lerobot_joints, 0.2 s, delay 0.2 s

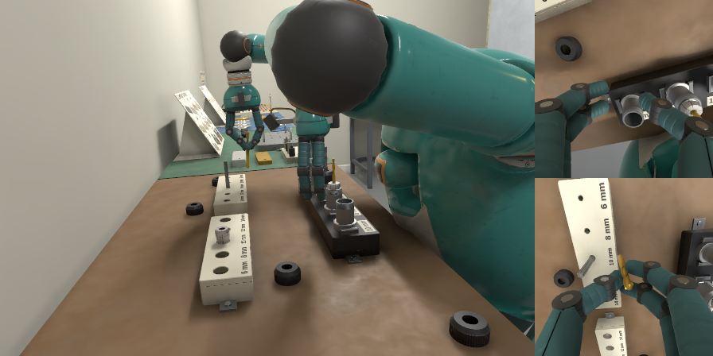R joints 133 86 -88 115 -66 93 59, 434 -248 1007, -3 -2 -100, -100 3 2, 0, tips 0 -6 144, 12 9 147, -12 2 144. L joints 122 56 -64 130 -68 95 -6, 325 74 981, 0 3 -100, -34 -94 -3, 32, tips 0 25 145, 12 -25 147, -12 -24 146. Torso joints 393. Base. Camera 445 675 1175, -6 -96 -27, -99 8 -7
{"right_j1.pos": 132.8, "right_j2.pos": 85.6, "right_j3.pos": -87.7, "right_j4.pos": 115.2, "right_j5.pos": -65.9, "right_j6.pos": 93.3, "right_j7.pos": 58.9, "right_grip.pos": 0, "right_thumb_x.pos": 0.0, "right_thumb_y.pos": -5.6, "right_thumb_z.pos": 144.4, "right_index_x.pos": 11.5, "right_index_y.pos": 9.4, "right_index_z.pos": 146.7, "right_middle_x.pos": -11.5, "right_middle_y.pos": 1.9, "right_middle_z.pos": 143.9, "left_j1.pos": 121.7, "left_j2.pos": 55.9, "left_j3.pos": -63.8, "left_j4.pos": 130.2, "left_j5.pos": -68.0, "left_j6.pos": 95.3, "left_j7.pos": -6.4, "left_grip.pos": 25, "left_thumb_x.pos": 0.0, "left_thumb_y.pos": 24.8, "left_thumb_z.pos": 144.8, "left_index_x.pos": 11.5, "left_index_y.pos": -24.6, "left_index_z.pos": 146.8, "left_middle_x.pos": -11.5, "left_middle_y.pos": -23.8, "left_middle_z.pos": 146.3, "t1.pos": 393.3, "forward.pos": 0.0, "left.pos": 0.0, "turn_left.pos": 0.0}

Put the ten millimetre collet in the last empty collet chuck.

{"right_j1.pos": 137.7, "right_j2.pos": 83.4, "right_j3.pos": -83.6, "right_j4.pos": 127.2, "right_j5.pos": -57.1, "right_j6.pos": 93.8, "right_j7.pos": 74.6, "right_grip.pos": 0, "right_thumb_x.pos": 0.0, "right_thumb_y.pos": 5.4, "right_thumb_z.pos": 139.1, "right_index_x.pos": 11.5, "right_index_y.pos": -4.4, "right_index_z.pos": 140.7, "right_middle_x.pos": -11.5, "right_middle_y.pos": -3.2, "right_middle_z.pos": 141.4, "left_j1.pos": 116.9, "left_j2.pos": 55.4, "left_j3.pos": -63.5, "left_j4.pos": 119.4, "left_j5.pos": -74.3, "left_j6.pos": 98.6, "left_j7.pos": -34.4, "left_grip.pos": 27, "left_thumb_x.pos": 0.0, "left_thumb_y.pos": 26.3, "left_thumb_z.pos": 145.0, "left_index_x.pos": 11.5, "left_index_y.pos": -25.1, "left_index_z.pos": 146.4, "left_middle_x.pos": -11.5, "left_middle_y.pos": -24.4, "left_middle_z.pos": 146.5, "t1.pos": 393.9, "forward.pos": 0.0, "left.pos": 0.1, "turn_left.pos": 0.0}
